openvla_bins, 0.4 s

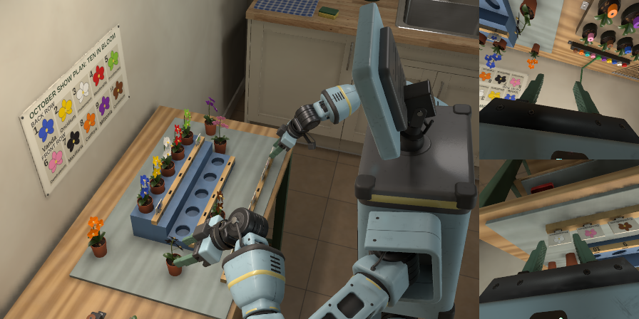R 133 -36 1901, -50 53 68, -29 64 -71, 53. L -136 226 1236, -74 37 56, -23 64 -73, 59. Base. Camera 2124, 2 -75 -66

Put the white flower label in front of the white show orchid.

123 134 136 128 128 128 122 128 128 128 128 128 128 136 128 128 128
